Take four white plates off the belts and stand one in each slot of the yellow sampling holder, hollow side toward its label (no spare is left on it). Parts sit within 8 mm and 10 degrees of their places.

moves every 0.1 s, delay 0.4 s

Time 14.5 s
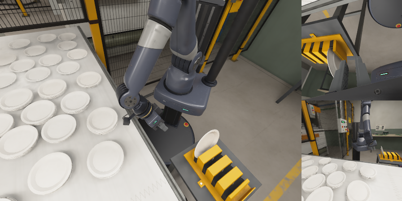C549 R519632330563578493462538584016e511511363

R460510531490508503500
R461510533490508503500
R462511534490509504500
R463512534490509505500
R462512535490509506500
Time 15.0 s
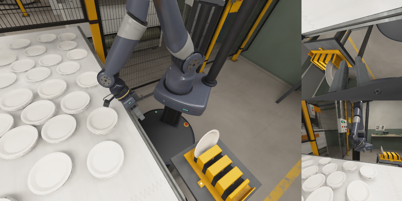C549 R495637345558576469474553581016e495515377

R463512534490509506500
R463513534490509506500
R463513534489509506500
R465512533488510507500
R469511529489511507500
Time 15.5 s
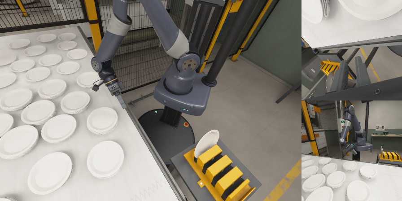C549 R472643363544571445482567572016e482524397

R475510524491510507500
R483510516494508505500
R489509510496506504500
R495505504
hold
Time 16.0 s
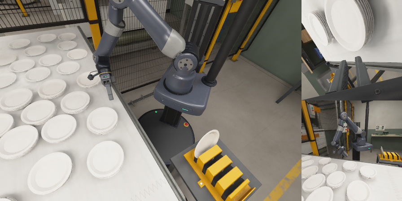C549 R454649379525561425486579559016e474536416

R500500499500500500500
hold
R500501498500501500500
R495509494503504500500
R489517490506508501500
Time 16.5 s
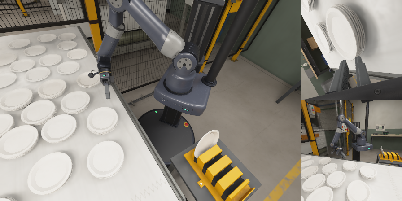C549 R450652382519558421487581557016e472540419

R488518488506509501500
R490516489505508501500
R494512490504505501500
R497507491503502500500
R499502492
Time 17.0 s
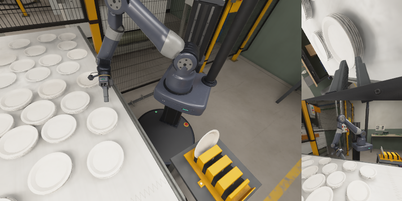C549 R446658378511563423492577563016e470541416

R500499494
R501497494498500500500
R501495494495500500500
R501494494489500500500
R501494494484500500500
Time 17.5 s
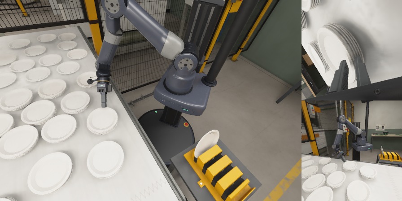C549 R445662373507567426494575566016e469542412

R501495495482500499500
R500495495481500499500
R500495494480501499500
R501496494481501499500
R501497494484500500500
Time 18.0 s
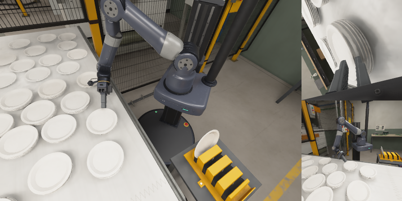C549 R445659370509549413496587549016e466549416

R501498495489500500500
R501499497494500500500
hold
hold
R500500500500500500484
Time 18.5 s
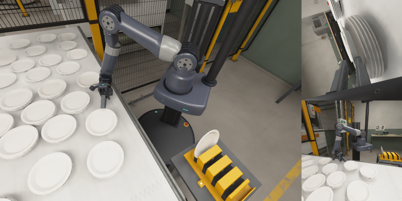C549 R445657368509520402499598519016e462563420

hold
hold
hold
hold
hold
hold
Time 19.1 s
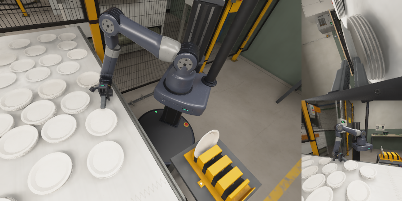C549 R445657367509518402499598518004e461564420

hold
hold
R501499499
R502499498
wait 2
R501500500
hold
R501499500
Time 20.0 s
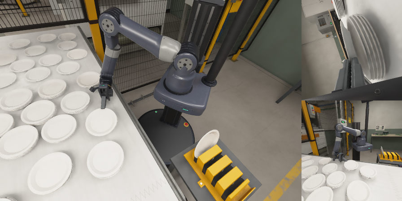C549 R446657367509518402499598518003e461564420

R501493501
R501486501
R505481495502497499500
R511479487505494497500
R518478478509491496500
R525477472511489495500
R530477468512488495500
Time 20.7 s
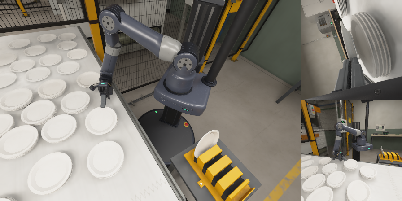C549 R447652367511519402499598519003e463559419

R532478468513489495500
R534478468513489496500
R534478469512490496500
R534479469512491497500
R536479469512491497500
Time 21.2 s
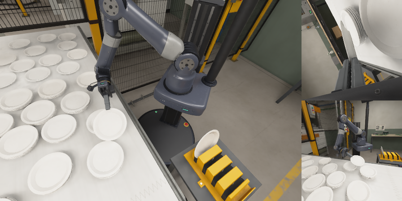C549 R461640352531537412501592539003e471538402

R537480469511491497500
R537482469511491497500
R537483471510492498500
R537484472510492499500
R539484473510492499500
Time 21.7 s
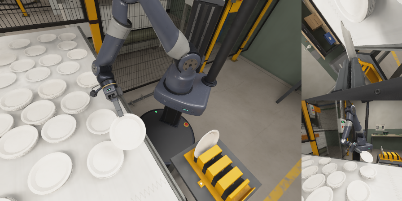C549 R481629336547554430496580560003e488519385

R540485473511492499500
R541486475510493500500
R542487477510493500500
R544487479510493500500
R544488481510493501500
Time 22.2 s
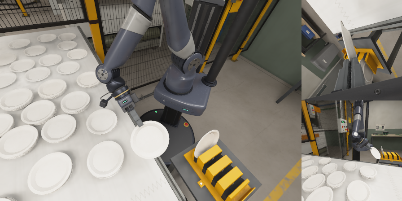C549 R503620321557566451487566574003e507509374

R545490484510492501500
R547491485510492501500
R549493488511492502500
R549495491511491503500
R549498495511490503500
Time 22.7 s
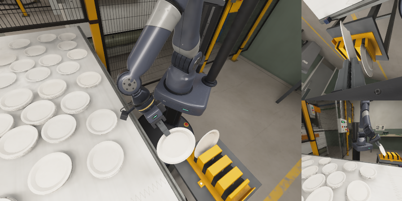C549 R528614311561575474474550583003e525504370

R548500498512490504500
R545502500511490505500
R539504502508491505500
R530504504506494504500
R520503504503496503500
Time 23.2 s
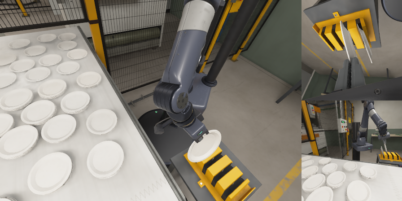C549 R556612308556583502456528585003e538503365

R511502503
hold
R499500500500500500500
hold
R499501500
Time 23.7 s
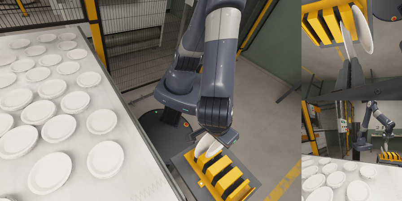C549 R571614310549586515445517582003e545504362

R500508499497501498500
R500517497494501496500
R501522496495500497500
R502524495
R503522494
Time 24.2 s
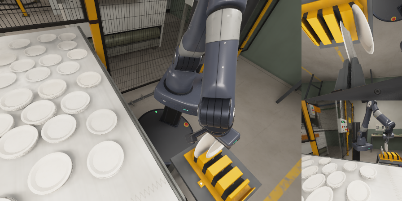C549 R571616309550586514446518582003e544504361

R503519495
R502515497
R501512498
R500507499
R500504500500500500512
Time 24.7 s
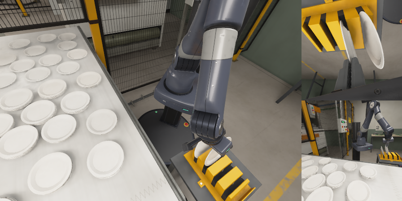C549 R572628306552585510446523581003e544510351

hold
hold
hold
hold
hold
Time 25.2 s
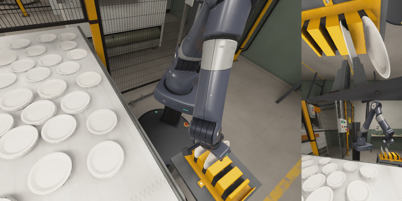C549 R573632306552585510447523581015e544512348

hold
hold
R499500502
hold
R499499501
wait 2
R495492500
R489486500500501500500
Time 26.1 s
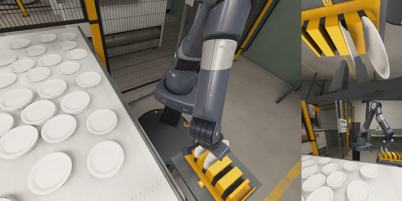C549 R573632306552585510447523581015e544512348

R479486504499504499500
R470490508498507499500
R461495513497511499500
R455501517496514500500
R453506520495514501500
R453507522494514502500
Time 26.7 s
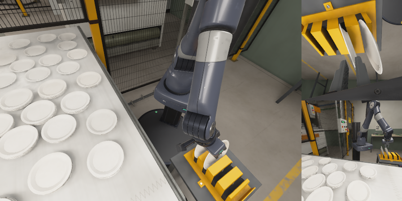C549 R564627307553584506452525584015e540509353

R453508523494514504500
R453508523494514505500
R453509524494514505500
R453509525495514505500
R455508526495514505500
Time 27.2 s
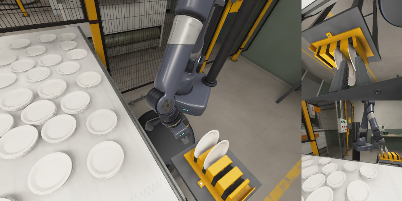C549 R538629315551584483475533591015e528506363

R455508527495514505500
R455509527495514505500
R456509528495514504500
R457508530495514505500
R457508532495515506500
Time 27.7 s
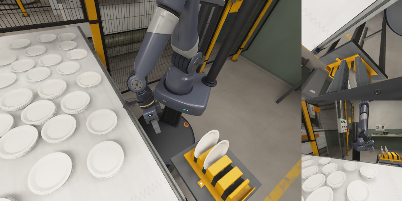C549 R511634328537585461497543590015e516506372

R458509532495515506500
R458509533495515506500
R459509535496515506500
R460510535497515507500
R460510536497515507500
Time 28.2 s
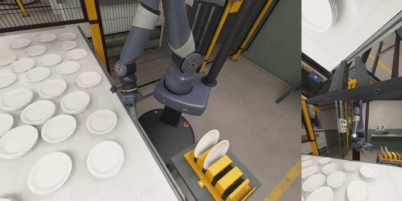C549 R487638343517582445517553583015e502509384

R460510536497515507500
R460510537497515508500
R459509537496515508500
R460509536496515508500
R459509536496516508500
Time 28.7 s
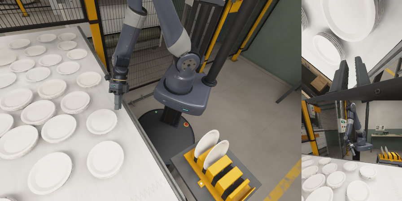C549 R463644362490577437532562572015e491516399

R461508536496516508500
R464507535496515509500
R469507532496515508500
R474507528496513507500
R481507521497510505500
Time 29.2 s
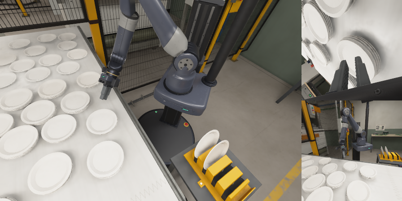C549 R440649381462568438541573555015e482526413

R487507514498507503500
R493504507500504502500
R498501502
hold
hold
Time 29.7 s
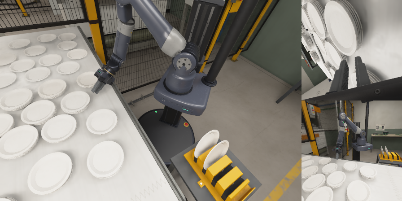C549 R426653395442559444543581540015e477535422

hold
hold
R501500498
R502500497
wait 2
R500499500
R499500501
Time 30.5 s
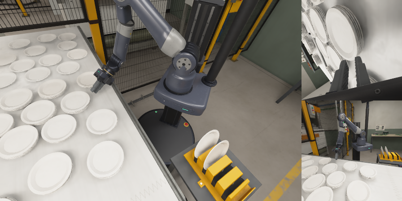C549 R426653395441559445543581540015e476535422

R494507504501504498500
R487516507502508496500
R484518506503509496500
R485517505503508496500
R488512501503505497500
R492507498502502498500
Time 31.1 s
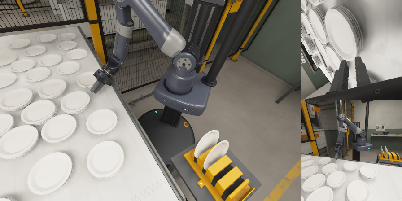C549 R424656396440561448546579539015e475537421

R493502497501501499500
R495500497
R495497497499500501500
R495495497498500503500
R496495496495500508500
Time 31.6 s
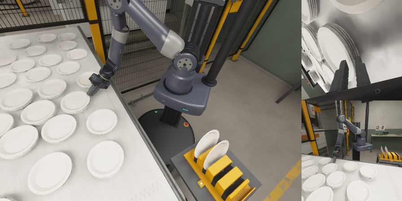C549 R417663396439566456554575538015e471541417

R497494496491500514500
R496494497490500516500
R496494498490500517500
R496495497490500517500
R496496497489500516500
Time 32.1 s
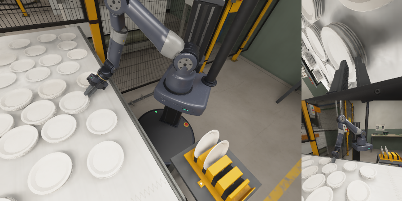C549 R414661394434559453548581533015e469544419

R496497497491500513500
R496498497493500511500
R497498497
R500500498499500502500
hold
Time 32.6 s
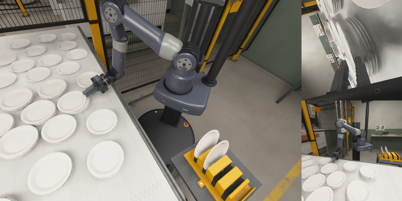C549 R412659393421527444522596515015e464559424

R501500500500500500484
R500499500
hold
hold
hold
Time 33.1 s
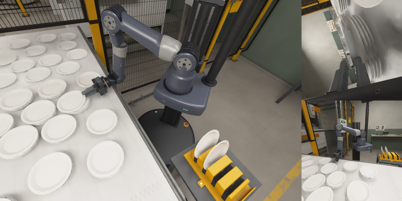C549 R411659392420518443515598510015e463563425

hold
hold
hold
R502493500
R504486499
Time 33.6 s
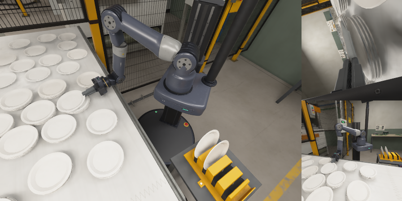C549 R411658392420518443515598510004e463563424

R507481492501497498500
R510478482501493497500
R517478471502488494500
R524478463504485492500
R529478461505485492500
R532479461506485491500
R534480463507484491500
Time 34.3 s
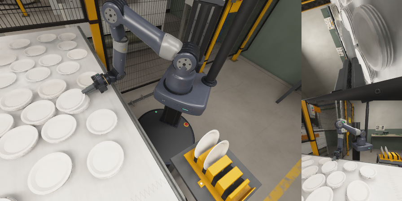C549 R415650387425522438518598512004e467550421

R536480464508484492500
R537481464508485492500
R538482463508486492500
R538483463508486493500
R539484463508486493500
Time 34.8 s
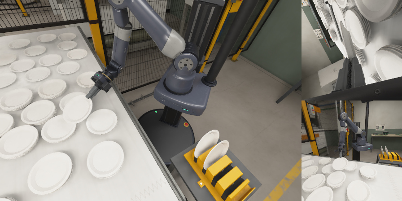C549 R432638367450540424527591530004e478529409

R539486464508486494500
R540486464508486494500
R541487465507487495500
R540488467507487496500
R541488467508487496500
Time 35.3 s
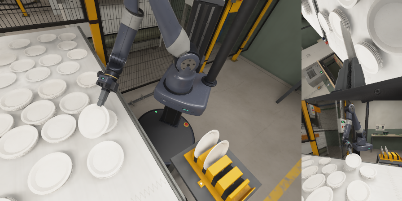C549 R454629348477558422527581552004e495513394

R542489468508488497500
R543489469507488497500
R543489471506488498500
R543489472506488498500
R545489472506488498500
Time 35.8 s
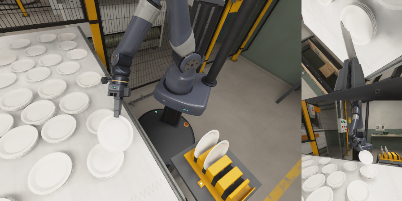C549 R477622330500571429518569570004e515504384

R545489473505489499500
R545489475505489499500
R546488476505489499500
R546488478505490499500
R548489479505490499500
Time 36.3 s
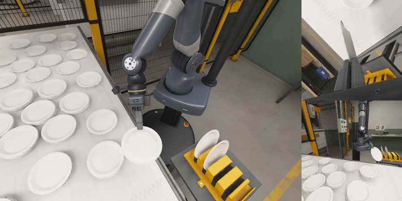C549 R503616315516579441503559581004e530500382

R548491481505489498500
R549492482505489498500
R550493484506490499500
R552495487507489500500
R552498491508488501500
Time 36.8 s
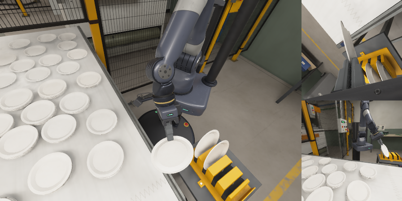C549 R530611304527585454486550585004e540498383

R551501494509488502500
R551503497509488504500
R547505501508488505500
R541506503506489505500
R531506504504492504500
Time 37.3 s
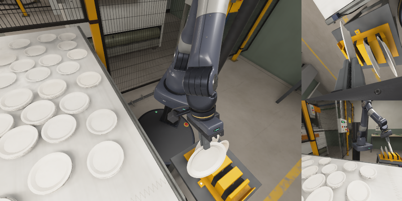C549 R559608298533590472467538586004e545499377

R521505505503495503500
R510503503
hold
hold
R499499501
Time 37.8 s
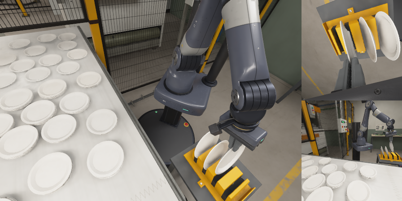C549 R581612301527596489448524582004e552501371

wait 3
R499499502
hold
hold
R499500501
hold
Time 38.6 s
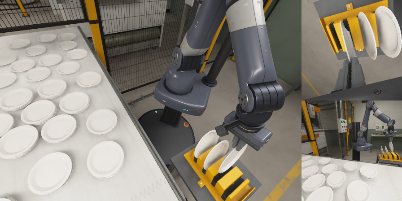C549 R583612301526596490447523582004e552501371

R499505500
R499513498501500501500
R500520496
R502523494
R503524494
R503522494
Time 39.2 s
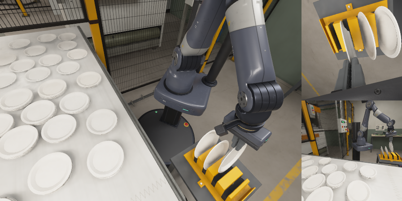C549 R582614301526596490447523582004e553502369

R502518496
R501513497
R500509499
R500506499
R500502500500500500512
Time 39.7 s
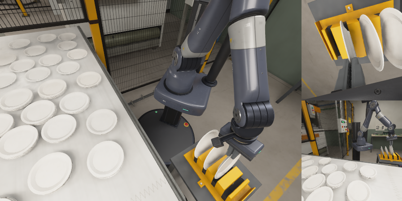C549 R584627298525596491447522582004e556506358

hold
hold
hold
hold
hold
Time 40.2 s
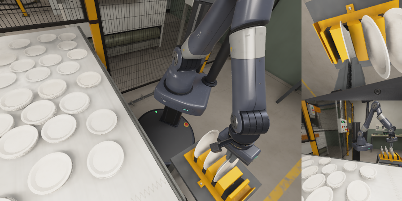C549 R584630297525596491447522582012e557508355

R497491502
R494484503
R490483502499502500500
R485487501498505500500
R478492501496508501500
R472496501494510503500
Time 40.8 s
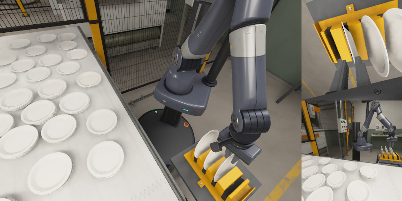C549 R583627297525596491447522582016e556506358

R465500502492513504500
R460503503491515504500
R456508506491516505500
R454511508491516505500
R453515509491516505500
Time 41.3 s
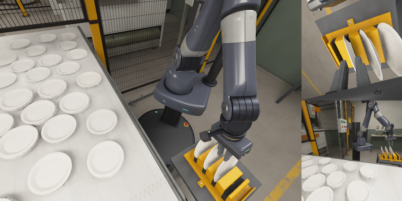C549 R570623297520596478461528587016e551503365

R455516509491515505500
R468512507494511504500
R481506504496506503500
R488505503497503502500
R489504503498503501500
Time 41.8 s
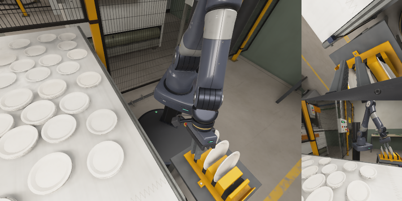C549 R546630299503591459485541590016e545503366

R489504504498504501500
R488504504498504501500
R489504503498503501500
R491504502498503500500
R491504503498503500500
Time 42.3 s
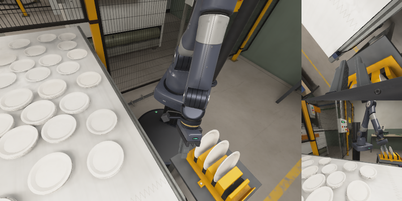C549 R538633300497589454491546588016e543503363

R486505505497504500500
R472509509494508501500
R459514513491513502500
R454516517489515503500
R454515518489516503500
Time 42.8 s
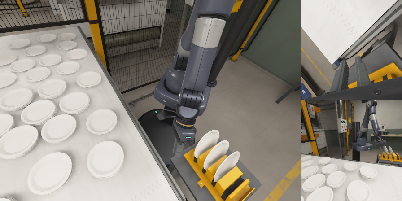C549 R532635302492587451497549587016e541505361

R455515518489516503500
R457515518489516502500
R458514519489516502500
R461512519489516502500
R466510518489515502500
